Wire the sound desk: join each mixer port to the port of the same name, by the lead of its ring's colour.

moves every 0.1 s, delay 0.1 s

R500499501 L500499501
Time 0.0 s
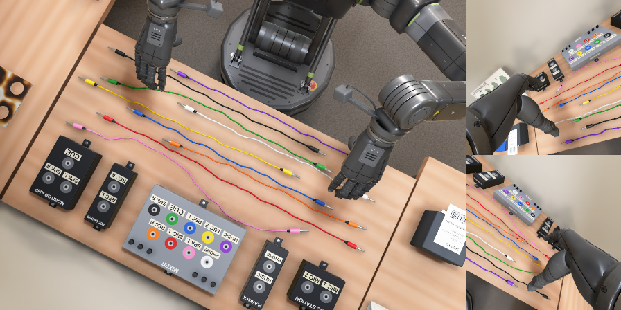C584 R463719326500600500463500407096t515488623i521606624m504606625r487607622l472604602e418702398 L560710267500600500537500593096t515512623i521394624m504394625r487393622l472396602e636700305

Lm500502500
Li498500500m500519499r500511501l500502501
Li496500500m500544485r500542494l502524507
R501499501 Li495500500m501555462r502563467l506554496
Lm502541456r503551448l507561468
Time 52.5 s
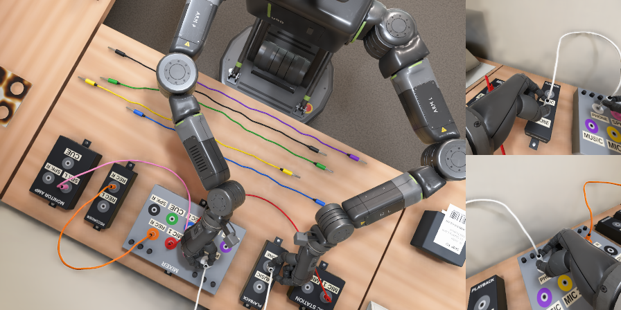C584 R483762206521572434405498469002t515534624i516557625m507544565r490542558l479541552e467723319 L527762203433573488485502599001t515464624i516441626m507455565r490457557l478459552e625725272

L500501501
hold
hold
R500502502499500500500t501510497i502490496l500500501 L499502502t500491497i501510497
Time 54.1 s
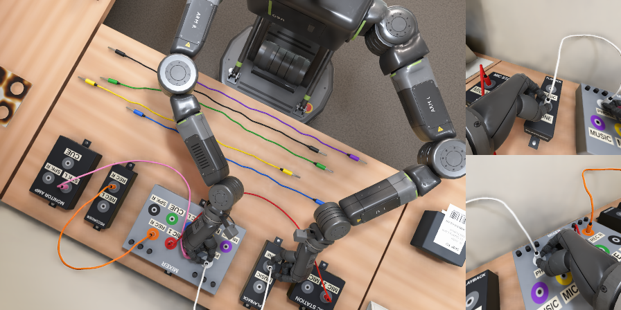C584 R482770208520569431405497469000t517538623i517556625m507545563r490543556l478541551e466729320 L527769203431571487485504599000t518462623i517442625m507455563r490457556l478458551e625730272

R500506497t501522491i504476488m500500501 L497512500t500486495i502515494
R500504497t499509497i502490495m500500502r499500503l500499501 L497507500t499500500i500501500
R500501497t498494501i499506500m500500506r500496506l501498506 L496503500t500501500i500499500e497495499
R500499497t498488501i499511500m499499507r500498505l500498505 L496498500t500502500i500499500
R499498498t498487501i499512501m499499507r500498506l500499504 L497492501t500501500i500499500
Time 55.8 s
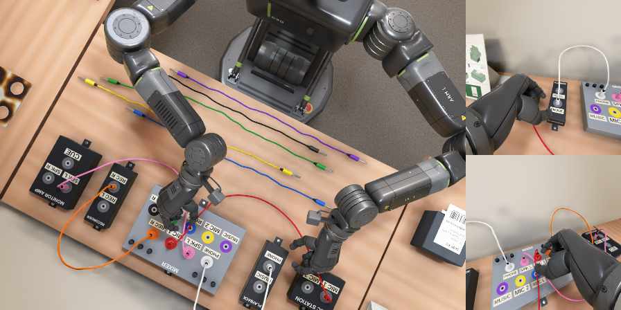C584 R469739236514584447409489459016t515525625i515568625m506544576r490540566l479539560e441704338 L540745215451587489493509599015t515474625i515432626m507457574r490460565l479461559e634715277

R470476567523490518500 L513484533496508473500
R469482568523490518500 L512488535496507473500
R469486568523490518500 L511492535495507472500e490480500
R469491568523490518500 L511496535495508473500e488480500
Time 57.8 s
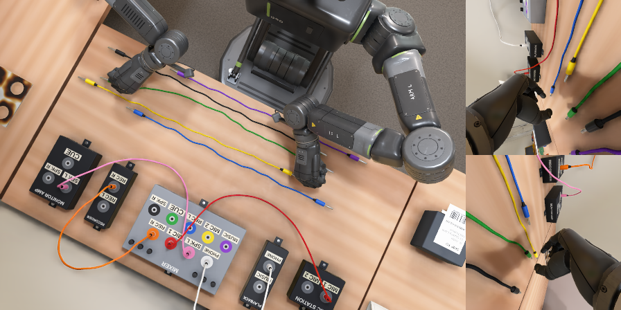C584 R420772334433567533456500410015t515525625i515568625m507543575r490540566l479539560e413710394 L561772263566567466545500589015t515474625i515432626m506457574r490460566l479461560e599696271

hold
R501499500
hold
R501499499 L502500500
R502499499
L502500500
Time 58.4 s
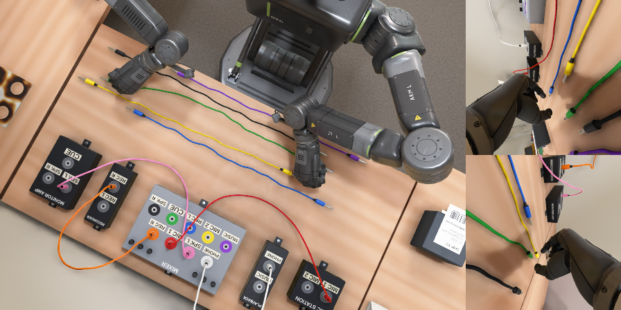C584 R420772334434567533455500411015t515525625i515568625m507543575r490540566l479539560e413710394 L561772263566567466545500589015t515474625i515432626m506457574r490460566l479461560e599697271

hold
hold
hold
B496498500
B486491501
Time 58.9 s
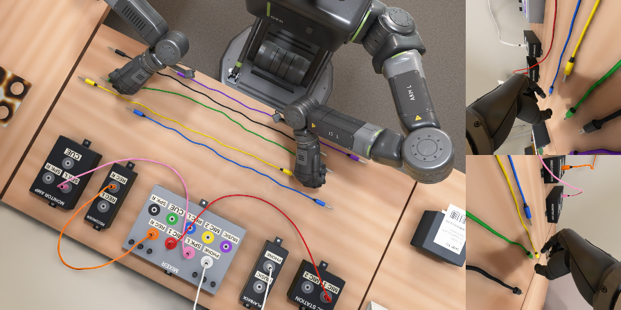C584 R420772334434567533455500411015t515525625i515568625m507543575r490540566l479539560e413710393 L561772263566567467545500589015t515474625i515432626m506457574r490460566l479461560e599697271

B473482501
R500498505 B464476502
B461475501
B467479501
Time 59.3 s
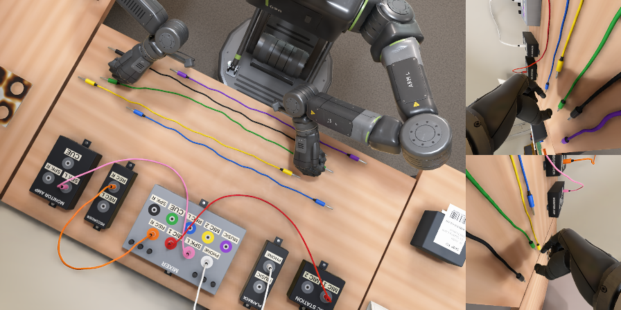C584 R420772344433567533456500410015t515525625i515568625m507543575r490540566l479539560e412710405 L560773274566567467545500589015t515474625i515432626m506457574r490460566l479461560e598697282

B481487501
hold
hold
hold
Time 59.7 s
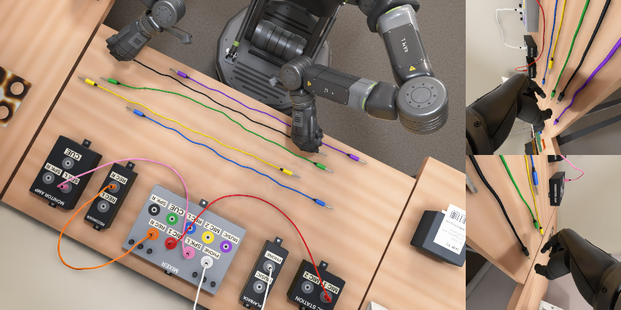C584 R418772357433567532456500410015t515525625i515568625m507543575r490540566l479539560e410710415 L559772287566567466544501590015t515474625i515432626m506457574r490460566l479461560e598697294

hold
hold
hold
hold
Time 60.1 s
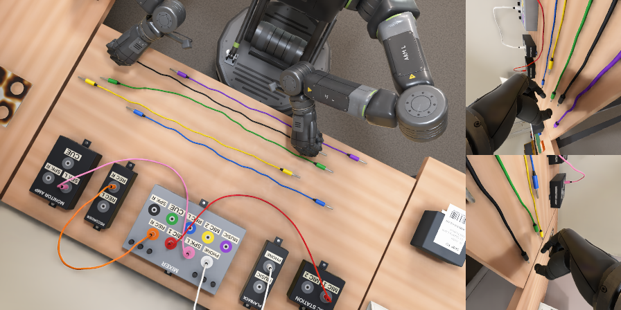C584 R418772355433567533456500410015t515525625i515568625m507543575r490540566l479539560e410710414 L559772285566567467544500590015t515474625i515432626m506457574r490460566l479461560e597697293

hold
hold
hold
hold
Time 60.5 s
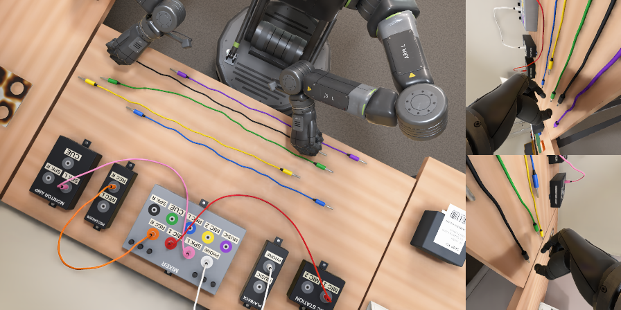C584 R418773355434567533456500410015t515525625i515568625m507543575r490540566l479539560e410710414 L559773285566567467544500590015t515474625i515432626m506457574r490460566l479461560e597697293

R501507502t500504499i500498499m500500499 L500508501t500498500i500502500
R501516502t501508498i501493498m500500497r500500498l500500498 L500517500t500497500i500503500
R500523502t500501500i499500500m500500499r500501500l501500500 L500523500t500495499i500505499
R501522501t500503499i500498500r500500499l500500499 L500522500t500498500i500503500
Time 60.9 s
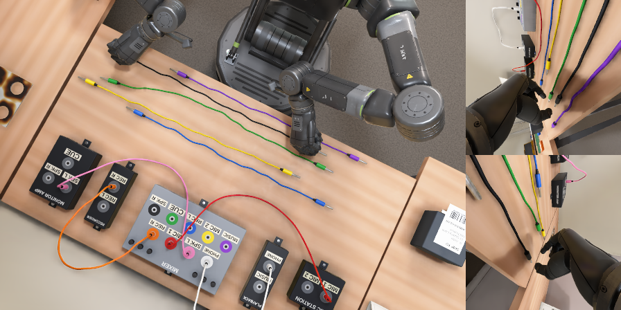C584 R418776355433567533456500410011t515529624i516565624m507543574r490540566l479539559e410711414 L559776285567567467544500590013t515473625i515433626m506457574r490460566l479461560e596699292

R501517501t499499501i499502501m500500501r500500501l500500501 L500518501t500496500i500505500
R501511501t500503501i500495501 L501511501
Ri501492501 L501505501t500496500i501506500
R501501501t500505500i500495500 Lt500495500
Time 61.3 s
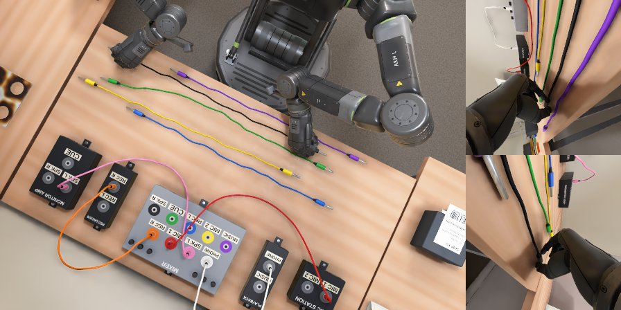C584 R418783355433567533456500410009t515530624i515565625m507543574r490540566l478539560e410714411 L558783285567567467544500590006t515469624i515438626m506457574r490460566l479461560e593705291

R501502501t501503499i501495499
Rt501509498i502490497m500500499r500500499l501500499 Lt501495499i501508498m500500499
Rt502513496i503485495m500500497r500500497l501500497 Lt501490497i502514496m500500497r500500497l500500497
Rt502514495i503483494 Lt502487495i503517494l501500497
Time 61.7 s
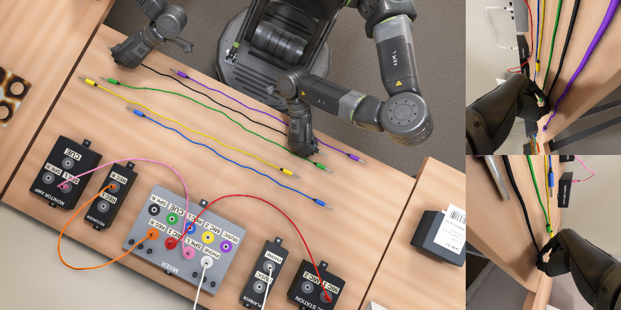C584 R418783355433567532456499410003t515535624i515561626m507543574r490540566l479539560e410715410 L558783285566567466544501590002t515465625i515439626m506457574r490460566l479461560e593705291

Rt501512496m500500497r500500497l501500497 Lt501489496m500500497r500500497
Rm500500497r500500497l501500497 Lm500500497r500500497l501499498
Rt501510497m500500497 Lm500500497l501500498
R502498502m500500497r500500497l500500498 L501498502t501488496i503517494m500500497r500500497l500500498
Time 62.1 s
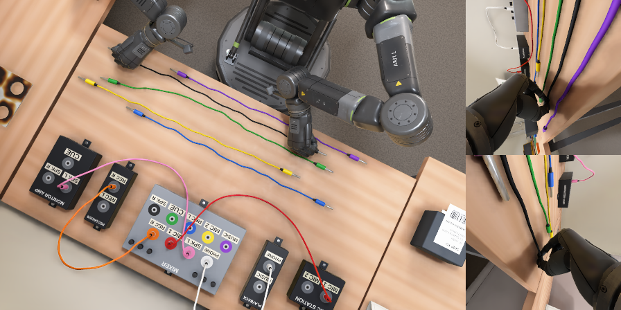C584 R418783355433567532456499410000t515538623i515560626m507544570r490540562l479539556e410715410 L558783285566567466544501590000t515463624i515440626m507456570r490460562l479460556e593705291

R503492501m500500497r500500497l500500498 L500490502m500500497r500500497l500500498e501491503
R504479498499501499500 L496475502501500501500m500500497l500500498e505480505
R504464494497502499500t501510497i502487496m500500497r500501498l500501498 L490456502501500503500t501492498i502511496m500500497r500499497l500499498e510471510
R502454488495504497500t500506498i501492498m500500497 L483443500503499506500t501496499i501508498m500500497r500499498e516468513
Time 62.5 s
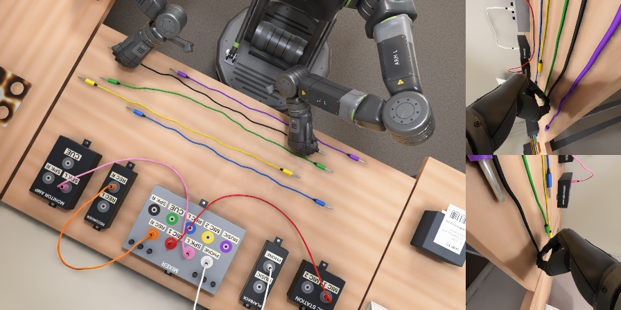C584 R418780355434567533456500410000t515537624i516559625m507544566r490540559l479539553e410713411 L558779285566567467544501590000t515463624i516442626m507456567r490460559l479460554e593701292

R499447481492505495500t500505498i501494498m500501498l500501499 L476435496504498509500t501496499i501507498m500499499r500498499e518466515
R494448475488507493500r499502500l500501500 L468437492505498512500i501506498r500499501e515471514
R489451469486509492500m500500501 L461441488505498514500t501495499m500500502l500500501e506477512
R484457464484510491500 L455448484506498516500i501505499r499500502l500500502e499485508
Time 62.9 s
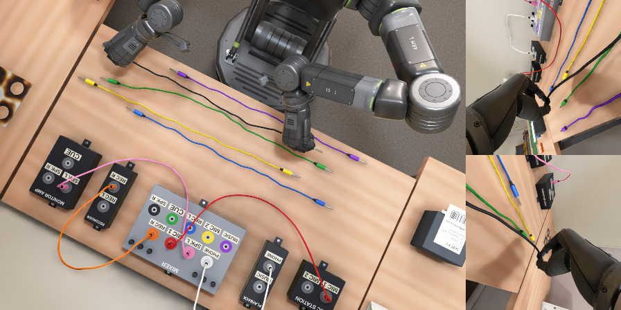C584 R418762348440574529450494414001t515535624i516559625m507545564r490541557l479541552e411706414 L548756284559576471543501590001t515465624i516442626m507456565r490458557l479459552e600689297

R481460459482511490500 L450452481506498518500m500501502e492490505
R477465456481511490500 L447458478507497520500t501494498i500506498e487496501
R475469454480512489500 L445465477507497521500e481500499
R472474452478513489500t501508498i501493498 L442471475508497523500t501495498e477504497
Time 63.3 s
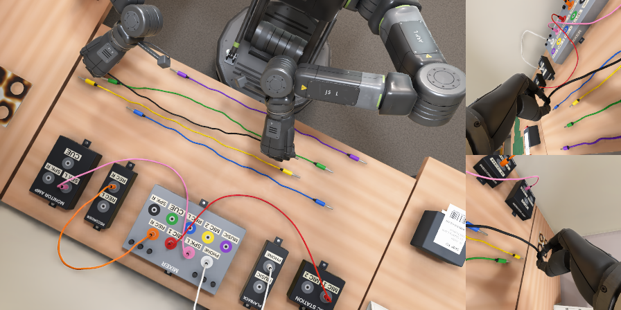C584 R411747332455587519436483425001t515535624i516559625m507544565r490542558l478541552e412702412 L528738277540589480539503592001t515465625i516442626m507456567r490458559l478459554e597684299

R471479450478513488500t501510497i501491497m500501499r500500499 L441477474508497524500t501493498e474508496
R469483449477514488500t501511497i501490497r500501499l500501499 L440481472508497524500t501489497i501510497m500499499r500500499l501500499
R468487449476515487500t501512496i502488496 L439487471508497525500t502485495i503514495m500499498r500499498l501500498
R467491449475515487500t501513496i502487496m500500499r500501499 L439492470508497526500i503515495m500500497l500499498
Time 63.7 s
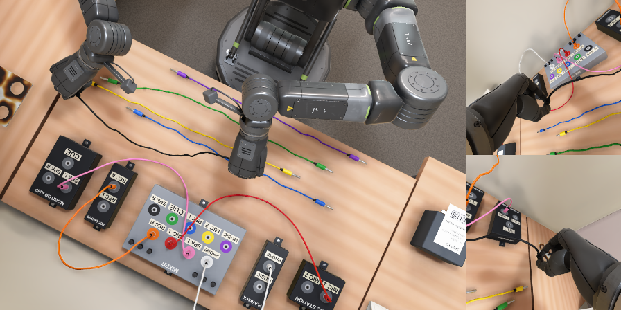C584 R401739311473596499421477444001t515536624i516559625m507545564r490542557l478541552e414701403 L504729267512599491534504594001t515465624i516442626m507456567r490458559l478459554e587687298

R467495449474515486500t502514495i503486495e506508469 L440497471508496527500i502514495m500500497r500499498l500499498e468523495
R468500450474516486500r500500499e508510467 L441503471509496527500t501488496r500499498e466524496
R468504451473516486500i502486495 L442508472509496528500i501513495m500499499
R470510453473516486500 L445516473509496528500t501489497
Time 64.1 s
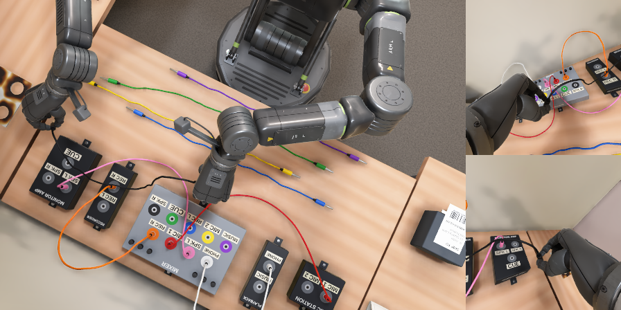C584 R389736290490595471407480469000t515536624i517559626m507545563r490543556l478542551e417704391 L479727255477597503528504596000t515464624i516442626m507456563r490457557l478458552e574695296

R471516456473517486500 L448524474509496528500i502512496
R474524460476515487500 L452535476508496525500
R478533466481512490500 L459547480507497521500t502489497
R485537475487508494500 L470553486504498514500t502490497i502511497
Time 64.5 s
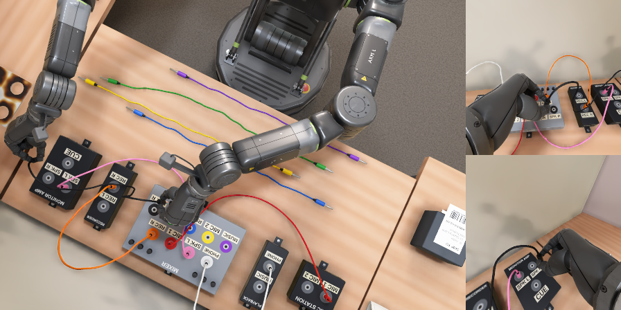C584 R377741271498581442400494495000t515536624i516558625m507545563r490543556l478542551e421712378 L457734244445582512522501598001t515465624i516442626m507455563r490457556l478458551e561709295

R492537486 L483554493t501491497i501510497e482534506
R498530494 L494544498500499502500t501492497i501509497e490523504
R501521500t501511496i502489496 L499530501t501495499i501506498
R502511501t501507498i501493498 L502516502t501496499i501505498m500501502r500501502l501501501
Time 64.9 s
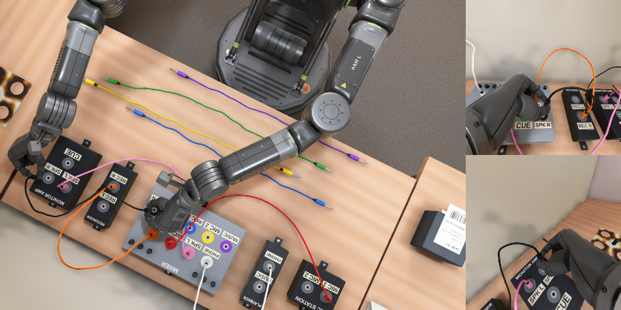C584 R373755263499574433400500502000t515536624i516558625m507545563r490543556l478542551e425720370 L447754240435575514520500598001t515465624i516442626m507455563r490457556l478458551e554722297

R502504501500500500500t501506498i501494498 L502507502m500501503r500501503l501501502
R502500501m499500501r500500501l501499501 Lt501494499m500501504r500501503l501501503
Rr500499501
Rm500500502r500499501 Lt501493498
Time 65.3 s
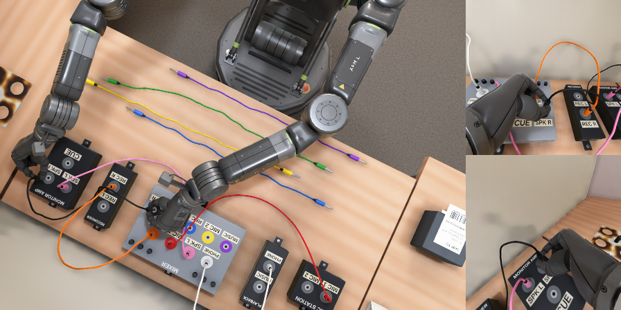C584 R373758263498574433400500502001t515536624i516559626m507545563r490543556l478542551e425722370 L447758240435574513520500598001t515466625i516442626m507456566r490458559l479459553e554724297

Lt501494498
hold
L502498502r500501501
R503498502
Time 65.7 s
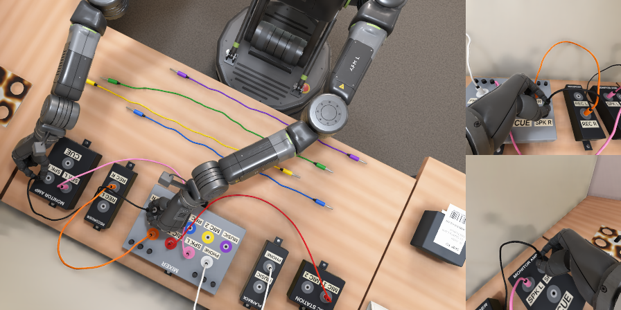C584 R373758263499574433400500502001t516536624i516559625m507545565r490542557l479541552e425722370 L447758240435575513520500598001t515465624i516442626m507456567r490458560l479459554e554724297

L503498502t501494498i501506498r500501500
R502497502 Lr500500499
Lt501493498m500500499r500499499l500500499
Li501507498r500499499
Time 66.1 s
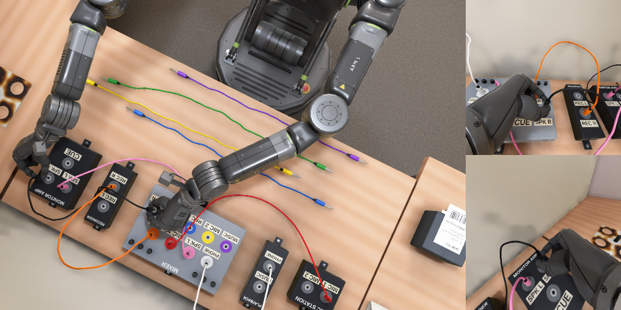C584 R373758263499574433400500502001t516536624i516559625m507545565r490542557l479541552e425722371 L448758241435575513520500598001t515465624i516442626m507456567r490459560l479460554e554724297

L502499501500500501500r500499499
R501499500 L503500500502500504500m500500499
R501501499 L504502499503500507500r500500499
R502502499499500500500 L504503498504500508500
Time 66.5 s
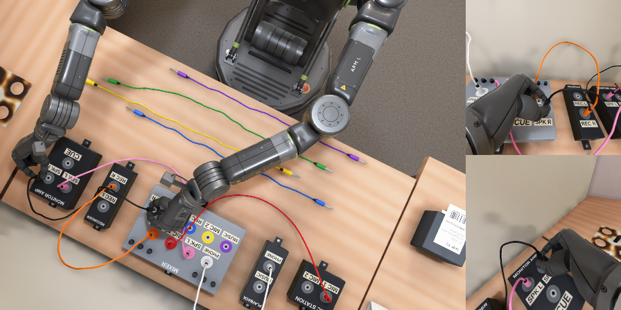C584 R373758263498574433400500502001t516536624i516559625m507545565r490542557l479541552e425722370 L448758240433572514520499598001t515465624i516442626m507456566r490458559l478460554e555725296

R502503499 L504504499504500507500
R502504501498500501500 L503505500
R502505502497500501500 L502505501501500502500
R502507503496500501500 L501507502
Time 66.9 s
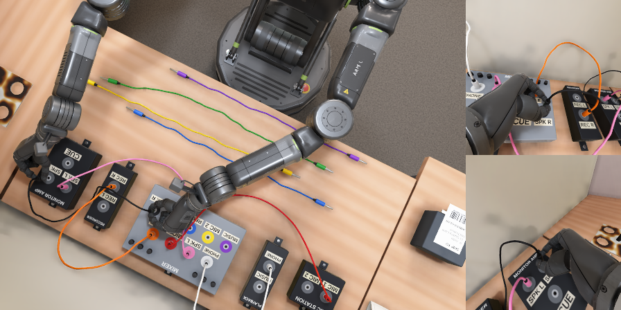C584 R373760262498573432400499502001t516536624i516559625m507545565r490542557l479541552e425723370 L448760239427567517520497598001t515465624i516442626m507456566r490458559l478460553e558728295

R502508504495500501500 L502509502
R502506503 L502506501
hold
hold
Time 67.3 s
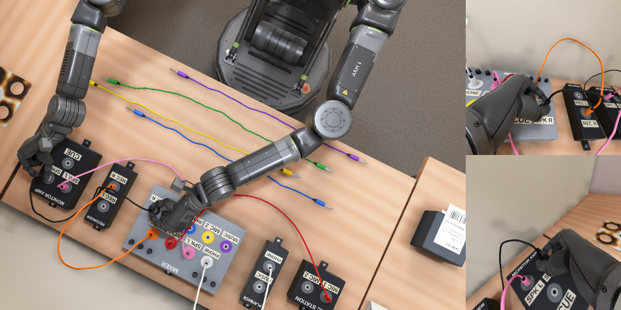C584 R373763263498570428400499502001t516536624i516559625m507545565r490542557l479541552e423725373 L448763240427566517520497598001t515465624i516442626m507456566r490458559l478460553e558730295

hold
R502502502499500501500t500510497i502490497 L501502502499500501500t502489497i501511497m500500499l500499499
R502507502498500502500t500513496i502487496m500500499r500501500 L501505502t502486495i502513495m500499498r500499498
R502512502498500502500r500501499 L502511502499500501500t502486495i502514495l500499498
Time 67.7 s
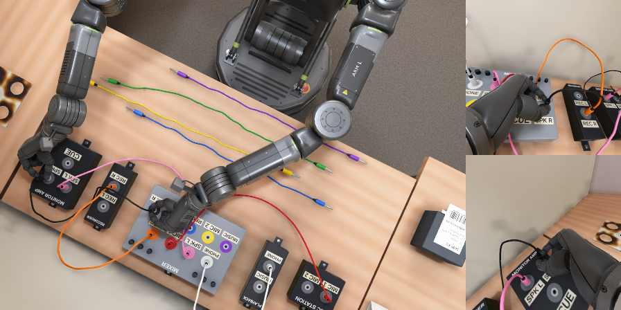C584 R373764263497569428400498502001t516536624i516559625m507545565r490542557l479541552e423725373 L448764240427566517520497598001t515465624i516442626m507456565r490458558l478459553e558731295

R502514501498500501500t500514495i502485495m500500498l500501499 L502515501499500501500t501487496i503515495m500499498
R502516500499500501500t501517493i503482493 L500517501t501484494i503518493
R501519499t501520492i504480492 L500518501t501481493i503520492r499500499
R501519499t501522491i504477490 L499518502t502478492i504523490
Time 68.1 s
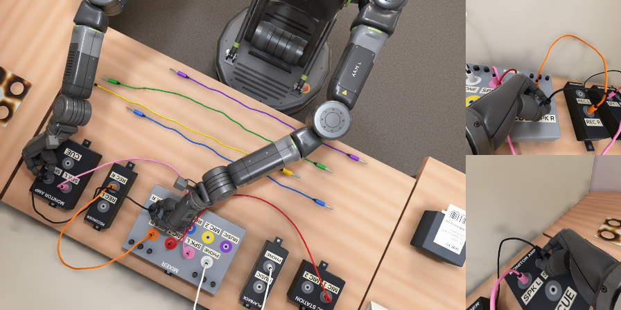C584 R373768264496567426400496502000t516537624i516559626m507545563r490543557l478542551e422728374 L448768240426565516520499598001t516464624i516443626m507455563r490457557l478458551e558733295

R501515499t501524489i504474488 L499515502t502475490i505525488
Rt500527487i502472486r500500499 L498515502t502473488i506528486
Rt500526488 Lt502472487i506529485
R500513498i504471486 L498514501
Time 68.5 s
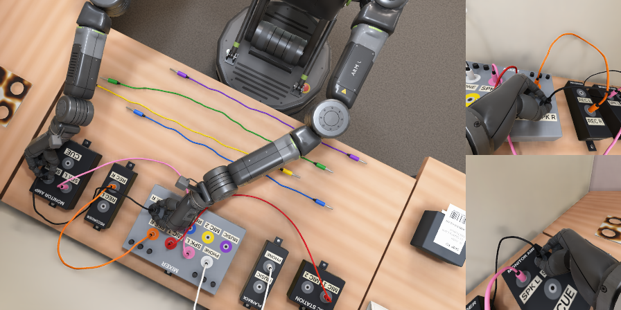C584 R373769264495566425400496503000t519538623i517558626m507545563r490543556l478542551e423730373 L449769240425564515520500598000t518464624i516443625m507455563r489457556l478458551e557735296

hold
hold
R500508497t499513495i502485494 L497508502t500476490i505526488
R500503497t499500500i501500500 L497503502t498489496i502512495m499500502r500500502l501501503
R500500497t499499500i500501500 L497499502t496505500i500495499m499501506r501502507l501503505
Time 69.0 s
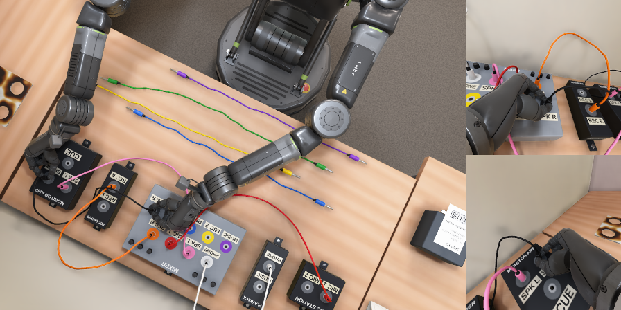C584 R373769264495567425400496503000t520537623i517558625m507545563r490543556l478542551e423730373 L449769240425564516520500598000t519464624i516443625m507455563r489457556l478458551e557736296

R501497498t500499500i500502500 L497497502t496510500i499489500m500501506r501502509l500502504e498493500
R501494499t500499500i499502500 L498496502t496511500i499488500
R502492502t500499500i499503500 L502493502i499491501m500500502r500501503l500500502
R502487506t499493500i499507500m500499504r500500503l500499503 L507488502t500503500i500497500m500500502r500500501
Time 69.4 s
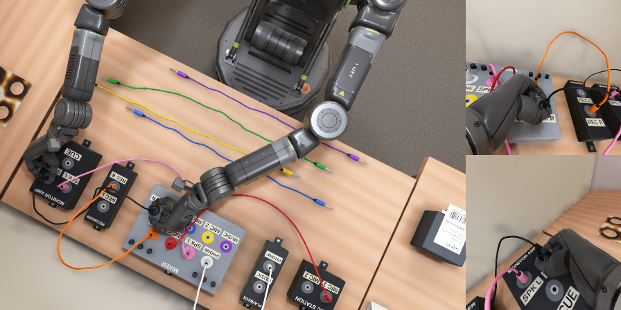C584 R373770263496568426400497502005t519534624i517561626m507545563r490543556l478542551e423729373 L447769240426565516520498598015t515474624i515433625m507456569r490460565l478461556e557734296

R504481510t497491500r500499504 L512481501t501500500i500501500
R506470518t497493500i499504500m499499508r500498507l501498506 L522468501i500501500m500500502l501500502
R509461526501499501500l500499503 L534458501500500499500t500499500m500500502
R513453533507496504500m500500503r500500503l500500503e486471535 L546450505497501493500
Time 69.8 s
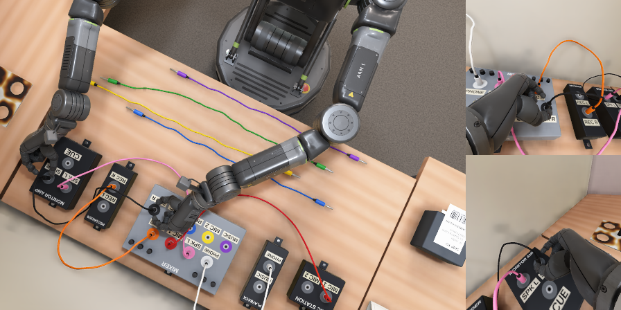C584 R374761268496567426400496503015t516526624i515568626m506543569r490541562l479540556e419725378 L453761240426565516520499598016t515475624i515432625m507456572r491460566l479461558e562730293

R518453536514491509500m500500502r500500502l500500502 L553450510495502486500m500500502l500500501
R521459537520487513500m500500502r500500502 L558455514492503478500e540455496
R522468537524485515500 L560464516491504474500e534457500
R523475536526484516500m500500502r500499502l500500501 L561471518490504472500e532458504
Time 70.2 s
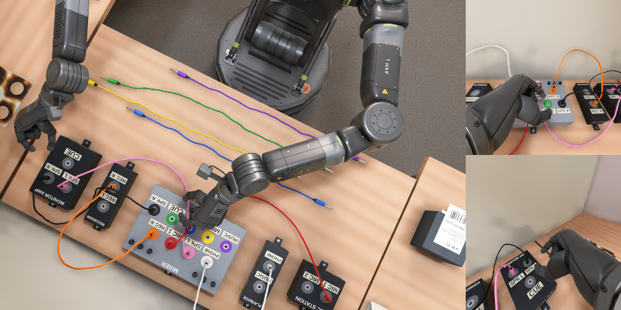C584 R380745282494579439402484489015t515525624i515568626m506543572r490541565l478540558e414714392 L474743244441580512522502598016t515475624i515432625m507456574r491460566l479461559e580716289

R525478534527483517500 L561477519490504471500
R527484534527483517500 L562483521490504471500
R527488534527483517500l501499501 L562487521490504470500
R528494534527483517500 L563493521490504470500
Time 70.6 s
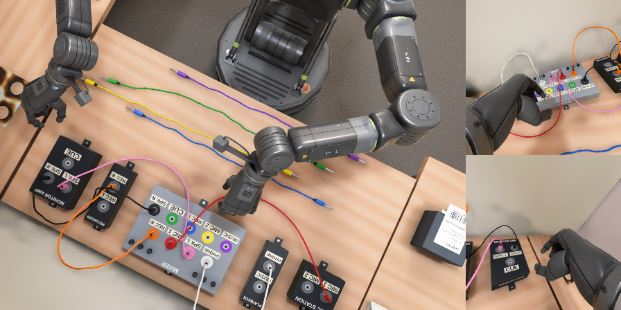C584 R389738297484593467413471460015t515525624i515568626m506543574r490540566l478540559e413707401 L498735251475597502528506596016t515475624i515432625m507456574r491460566l479461559e593701292

R528498533526483517500 L562498522490504470500e523479510
R528503533526483517500 L562504522490504470500e523482510
R528507534526484517500 L562509523490504470500e523485510
R528514534526484517500 L562517523490504471500e522490509
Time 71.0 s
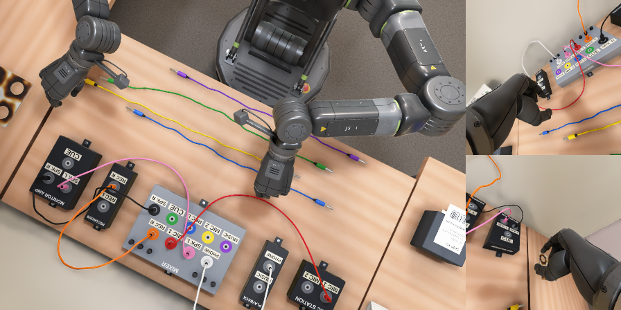C584 R398738311465593494433471431015t515525624i515568626m506543574r490540566l479539560e413703408 L524735260514598488535506594016t515475624i515432625m507456574r491460566l479461559e604693296

R528522534526484517500 L562524522490504471500
R527530533526484516500e500498505 L560534521491503471500
R526538531524485515500 L556542521491503472500
R522547526521487514500 L548553518492503476500
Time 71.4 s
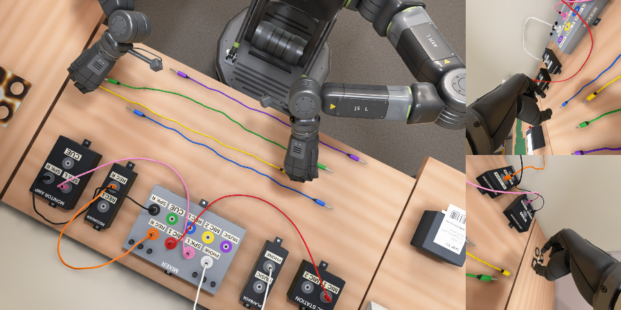C584 R408747325443581515456485412015t515525624i515568626m506543574r490540566l479539560e413702412 L548745268548584475541504591016t515475624i515432625m507456574r491460566l479461559e613691299

R519554521518489512500 L539559515493502479500
R512552514512493508500 L526558510496501486500e486521488
R507546509507496504500 L515551506498501492500
R503534505 L508537503
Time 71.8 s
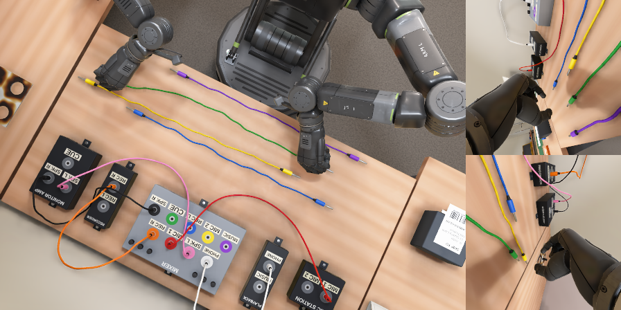C584 R413766333429567522469498405015t515525624i515568626m506543574r490540566l479539560e412705408 L562766273566568468544500590016t515475624i515432625m507456574r491460566l479461559e612698295

R502522503 L504524503
R501510501 L502511501
hold
L500500500
